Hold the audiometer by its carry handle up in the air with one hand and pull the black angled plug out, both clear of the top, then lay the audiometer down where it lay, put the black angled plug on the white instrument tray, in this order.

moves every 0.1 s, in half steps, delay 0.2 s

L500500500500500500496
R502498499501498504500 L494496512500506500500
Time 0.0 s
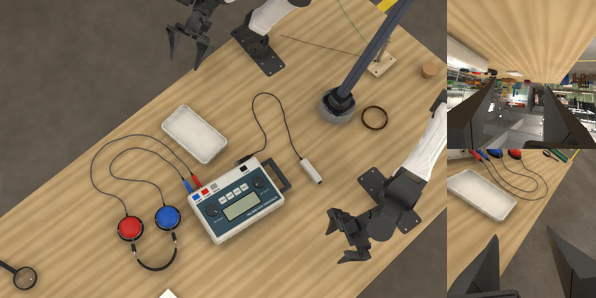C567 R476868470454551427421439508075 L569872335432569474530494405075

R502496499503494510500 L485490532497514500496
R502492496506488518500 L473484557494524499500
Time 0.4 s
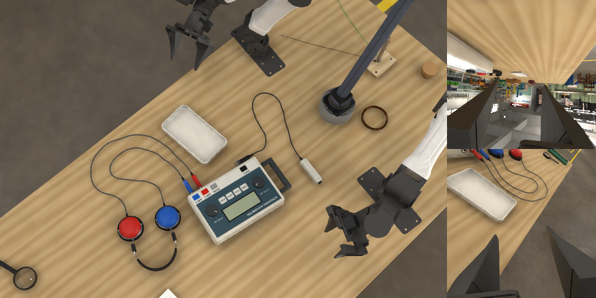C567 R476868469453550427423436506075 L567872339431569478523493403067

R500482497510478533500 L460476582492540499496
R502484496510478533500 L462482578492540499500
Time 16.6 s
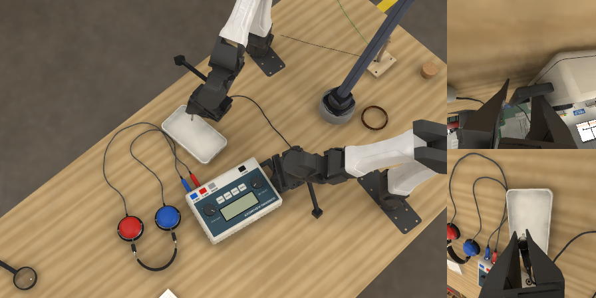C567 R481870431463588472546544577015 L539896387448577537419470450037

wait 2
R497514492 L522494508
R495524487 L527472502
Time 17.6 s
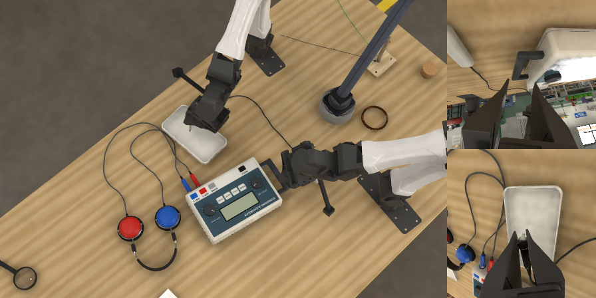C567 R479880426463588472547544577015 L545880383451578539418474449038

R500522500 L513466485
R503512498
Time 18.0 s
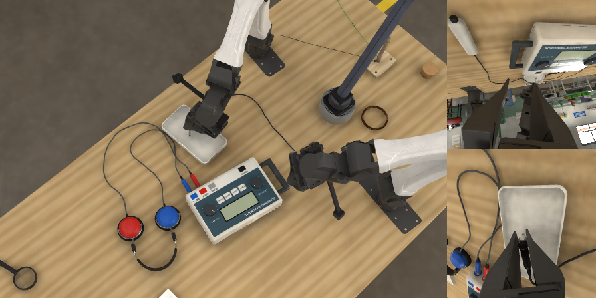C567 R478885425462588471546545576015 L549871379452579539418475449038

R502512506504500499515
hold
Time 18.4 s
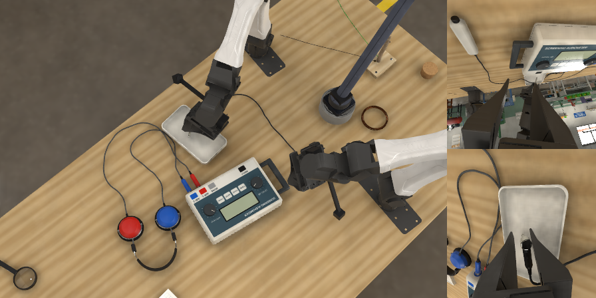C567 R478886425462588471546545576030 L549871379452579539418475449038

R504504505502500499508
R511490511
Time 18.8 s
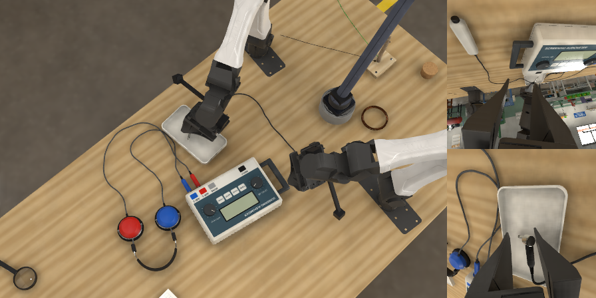C567 R479885425462588471546545577038 L549871379452579539418475449038

R535426531500500500508
R539414533
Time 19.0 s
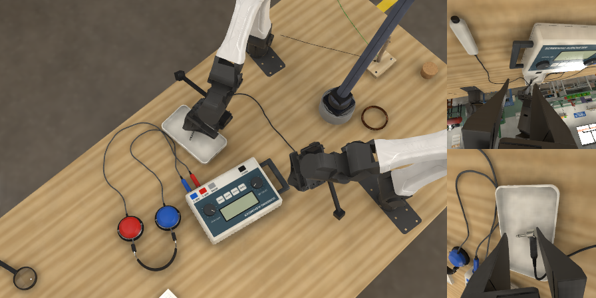C567 R482881428463589472547543577045 L549871379452579539418475449038

R537416534
R531428534
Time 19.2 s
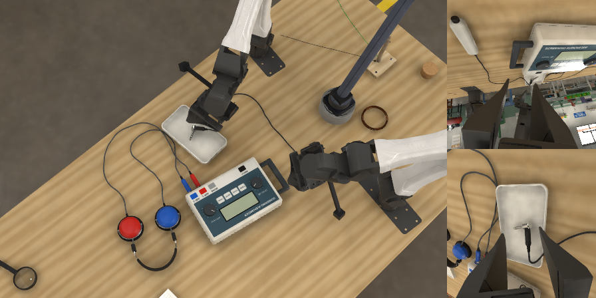C567 R485873431463589472546543577053 L549871379452579539418475449038

R524446527
R512468516
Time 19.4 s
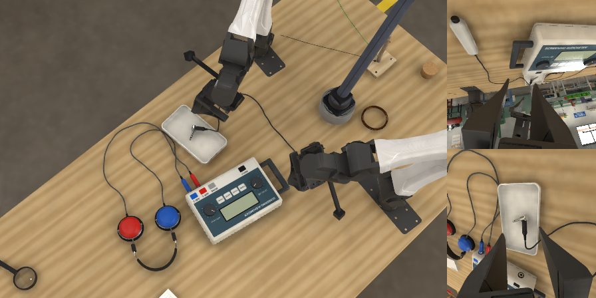C567 R489865435463589472546544577053 L549871379452579539418475449038

R505484506
hold
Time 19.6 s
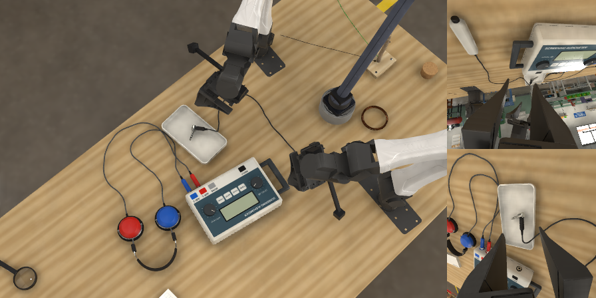C567 R490863436463589472546543577053 L549871379452579539418475449038

hold
hold
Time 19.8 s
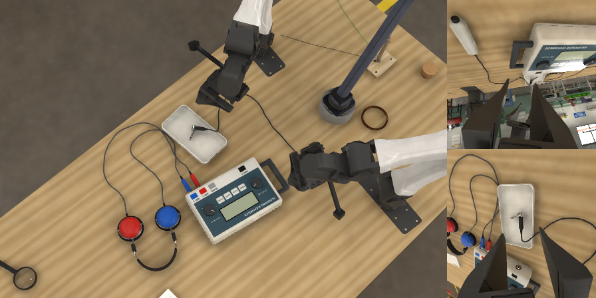C567 R491862437463589473546543577053 L549871379452579539418475449038

hold
hold
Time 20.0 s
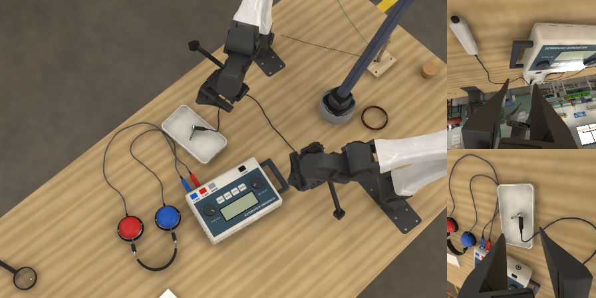C567 R491862437463589473546543577053 L549871379452579539418475449038

hold
hold
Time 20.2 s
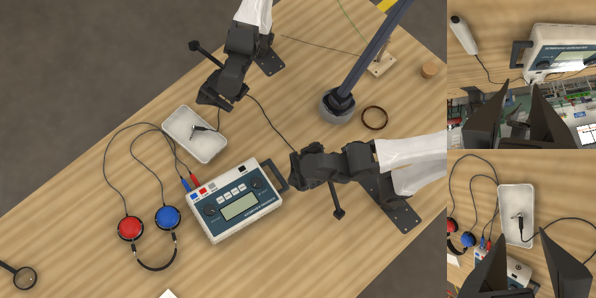C567 R491862437463589473546543577053 L549871379452579539418475449038

hold
hold
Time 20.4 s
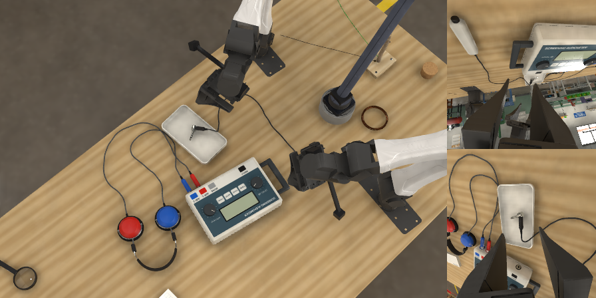C567 R491862437463589473546543577053 L549871379452579539418475449038

done
